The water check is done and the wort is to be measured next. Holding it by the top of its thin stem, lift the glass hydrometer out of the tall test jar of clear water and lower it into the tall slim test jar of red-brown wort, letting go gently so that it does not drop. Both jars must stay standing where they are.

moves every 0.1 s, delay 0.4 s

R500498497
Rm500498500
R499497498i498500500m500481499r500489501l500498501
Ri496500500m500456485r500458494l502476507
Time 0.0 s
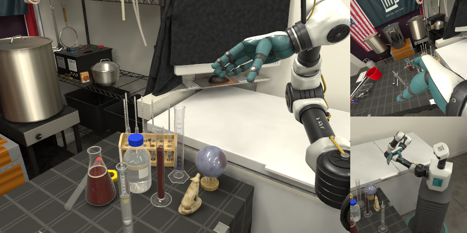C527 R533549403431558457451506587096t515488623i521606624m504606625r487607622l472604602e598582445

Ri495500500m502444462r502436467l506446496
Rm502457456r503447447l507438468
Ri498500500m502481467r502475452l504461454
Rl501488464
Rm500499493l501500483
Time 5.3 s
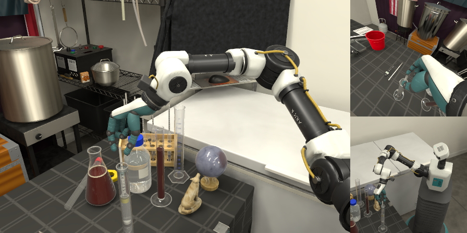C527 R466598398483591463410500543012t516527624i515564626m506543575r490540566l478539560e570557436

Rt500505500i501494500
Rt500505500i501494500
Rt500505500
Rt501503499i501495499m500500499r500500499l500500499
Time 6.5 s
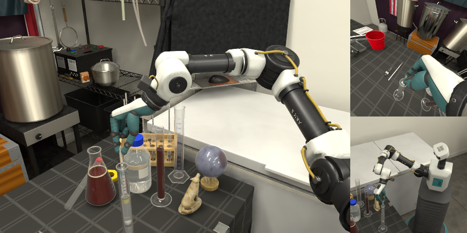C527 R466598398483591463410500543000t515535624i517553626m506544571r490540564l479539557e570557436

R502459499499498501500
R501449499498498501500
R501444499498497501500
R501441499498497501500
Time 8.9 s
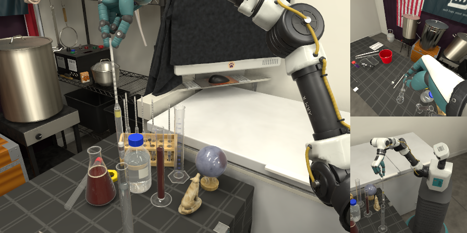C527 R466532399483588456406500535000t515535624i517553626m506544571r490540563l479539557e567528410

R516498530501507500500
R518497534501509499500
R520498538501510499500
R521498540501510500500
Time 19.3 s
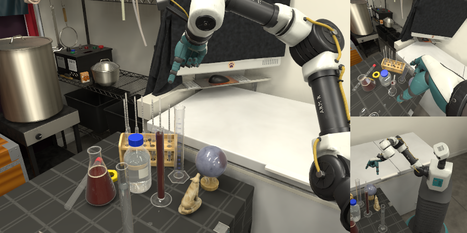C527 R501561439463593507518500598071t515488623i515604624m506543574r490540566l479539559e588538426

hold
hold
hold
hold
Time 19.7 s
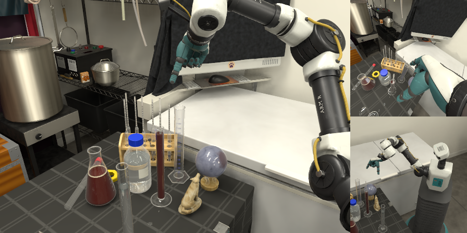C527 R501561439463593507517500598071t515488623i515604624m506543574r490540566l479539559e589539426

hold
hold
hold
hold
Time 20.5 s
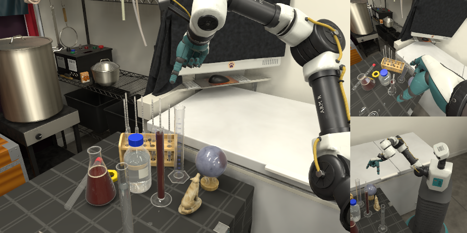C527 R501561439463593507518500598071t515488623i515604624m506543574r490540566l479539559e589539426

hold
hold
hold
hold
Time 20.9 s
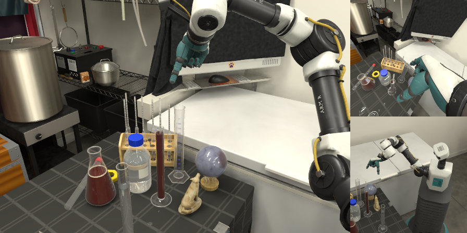C527 R501561439463593507518500598071t515488623i515604624m506543574r490540566l479539559e589539426

hold
hold
hold
hold
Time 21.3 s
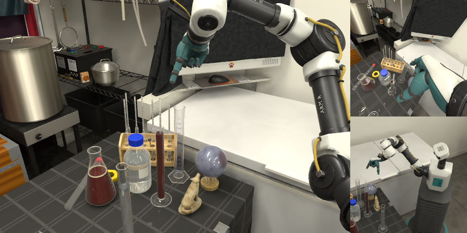C527 R501561439463593506518500598071t515488623i515604624m506543574r490540566l479539559e589539426

hold
hold
hold
hold
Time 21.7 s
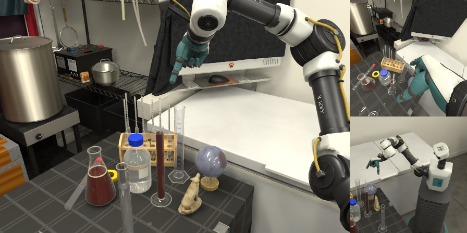C527 R501561439463593506518500598071t515488623i515604624m506543574r490540566l479539559e589539426

done
